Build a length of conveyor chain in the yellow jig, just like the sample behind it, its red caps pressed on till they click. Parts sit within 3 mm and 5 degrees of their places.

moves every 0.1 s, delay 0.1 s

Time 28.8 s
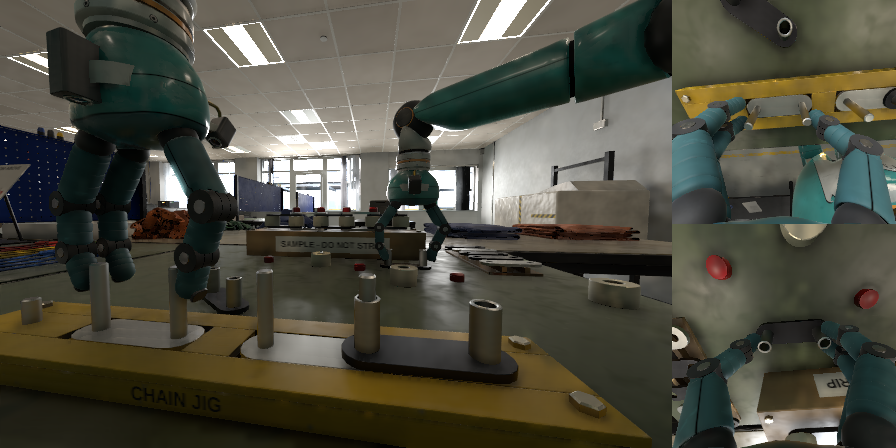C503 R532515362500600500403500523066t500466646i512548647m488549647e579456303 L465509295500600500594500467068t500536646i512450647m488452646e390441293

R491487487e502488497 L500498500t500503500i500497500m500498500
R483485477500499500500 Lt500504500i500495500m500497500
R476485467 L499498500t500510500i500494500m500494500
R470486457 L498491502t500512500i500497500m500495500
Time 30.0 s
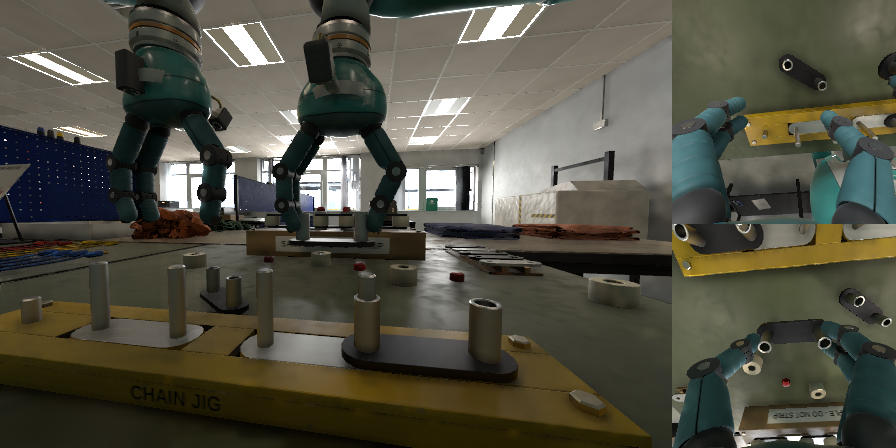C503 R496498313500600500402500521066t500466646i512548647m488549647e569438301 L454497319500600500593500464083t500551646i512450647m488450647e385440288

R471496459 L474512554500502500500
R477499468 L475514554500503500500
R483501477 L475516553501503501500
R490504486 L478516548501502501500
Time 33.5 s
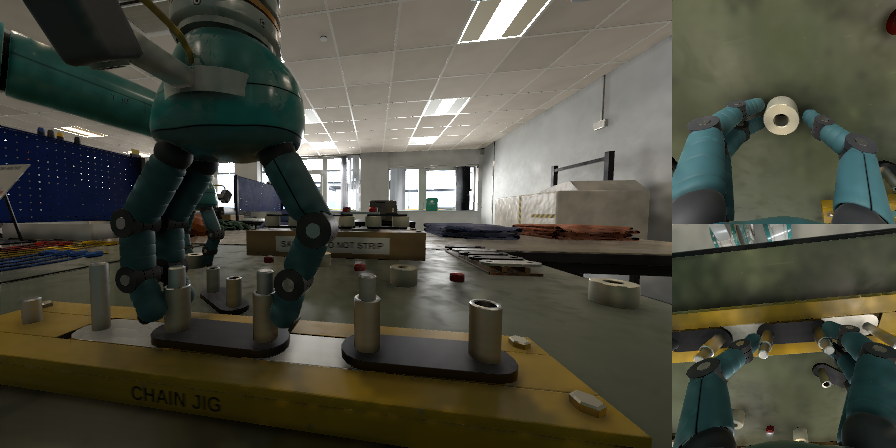C503 R480511291500600500402500522068t500465646i512549647m488551647e553440303 L433519366500600500590500457039t500529646i512472646m488473647e395455301

Rt500497500i500504500m500503500 Lt500495500i500504500m500505500
R500497500t500489500i500508500m500508500 Lt500495500i500504500m500505500
R500492500t500485500i500509500m500509500 Lt500501500i500504501m500500499
R500487500t500487499i500504500m500505500 Lt500497499i500501500m500503499
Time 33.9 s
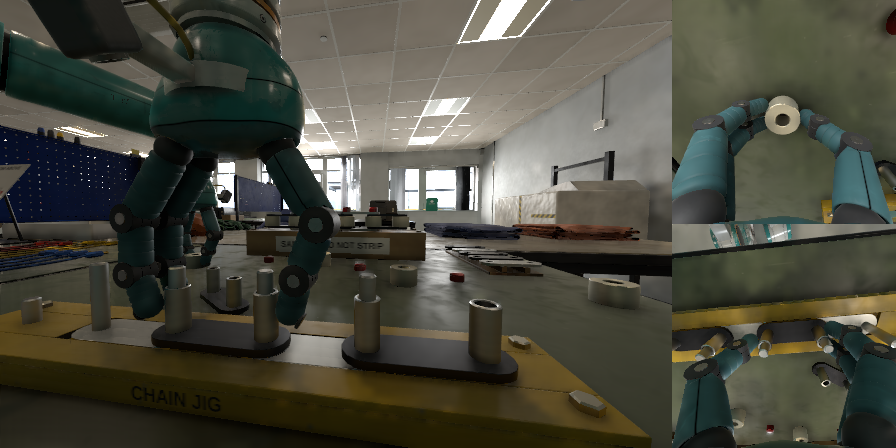C502 R480510291500600500402500522077t500460646i512553647m488554647e553439303 L433519366500600500590500457032t500525646i512476646m488476647e395455301

R500483500i500499500m500499500 Lt500492497i500504499m500507498
R502481500500501500500i500495500m500495500 Lt500486496i500507498m500510498
R507483500500502500500t500499500i500494500m500493500 L500496499t500489497i500505498m500508498
R514487500500504500500i500495500m500493500 L501492498i500506498
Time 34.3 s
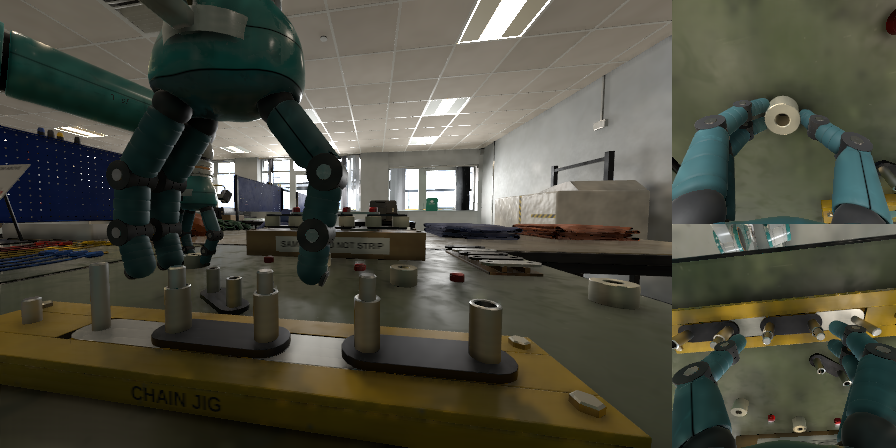C502 R480503291500600500403500522092t500448645i512556647m488558647e554436302 L433519366500600500590500457030t500524645i512476647m488476647e395455301

R526492500500508500500 L503488494500502500500t500491497
R538496499500512500500m500498500e538494493 L506487488500504500500
R550500499500515500500e549494488 L513485478500508500500
R558502499499517499500e557496483 L519485467500511500500
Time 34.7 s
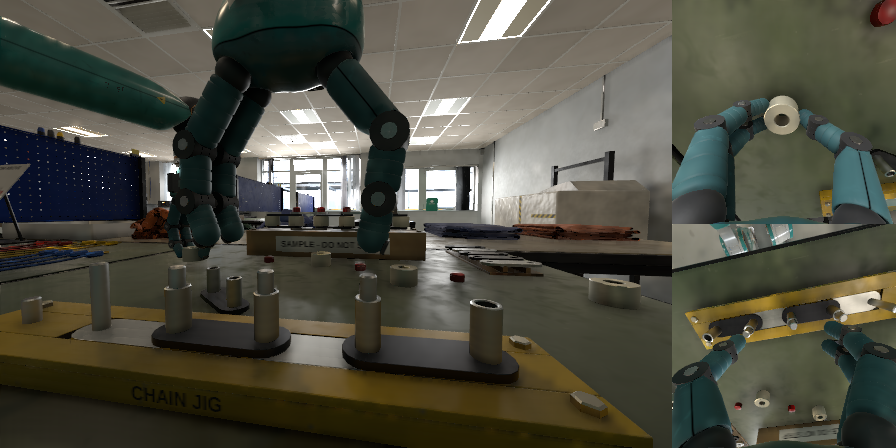C503 R491499290499600500406499533087t500447646i512551647m488551647e566433299 L434515363500600500589500455030t500523645i512476646m488476647e394453300

R561504499499518499500 L524485456500514500500
R561505499500518499500 L527485450500516500500t500490497i500507498m500509498
R561507500500518500500 L529485447499517500500t500489496i500508497m500510497e492488489
R561508500500519500500 L530485447499518500500t500487496i500509497m500511497e495487491
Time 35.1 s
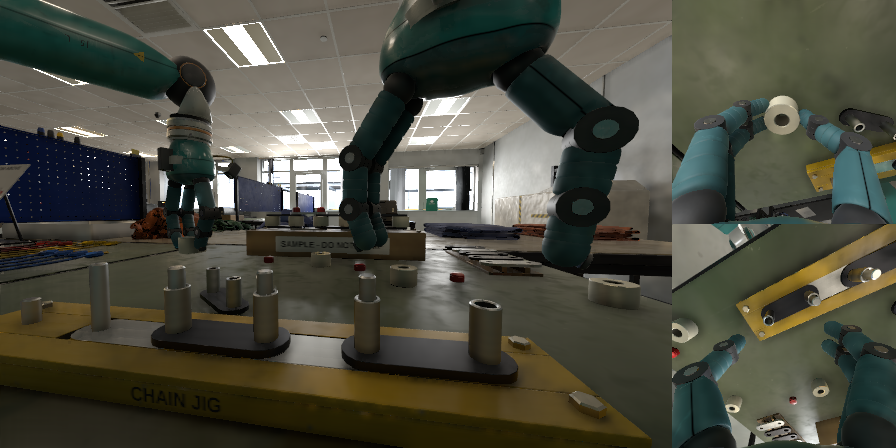C503 R517501290500600500418500557087t500447646i512551647m488551647e592434289 L444508345500600501578501438030t500523645i512476646m488476647e388449294

R562509499500519499500 L530487446499518500500e498489494
R561510499499518499500 L529488446499517500500i500509498e502490497
R561510500499518499500 L529490447499517500500e507490501
R561509500500518499500 L529491448499518500500e510490504
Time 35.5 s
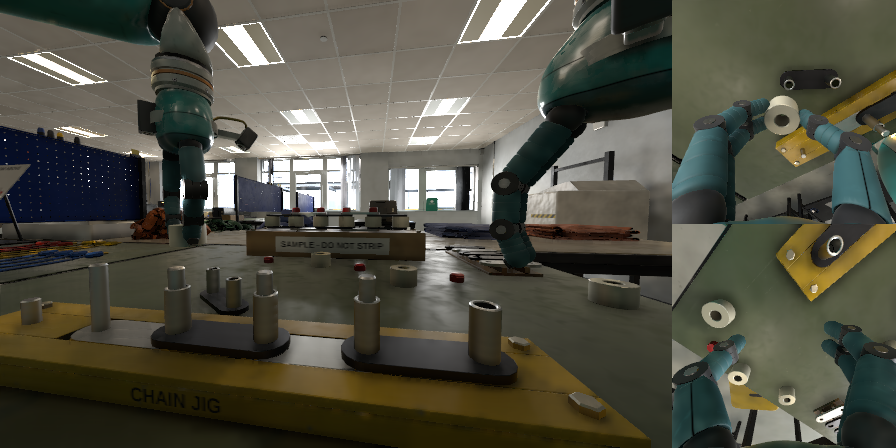C502 R543505289499600500437499578087t500447646i512551647m488551647e616440269 L456502321500600501559501419030t500523645i512477646m488476647e387443291

R555509499500517499500 L527493452499516500500e512490506
R548509499500515499500 L524497458498514500500e515491508
R536508500500511499500 L518501468498511500500
R526507500500508499500 L513502477499507499500
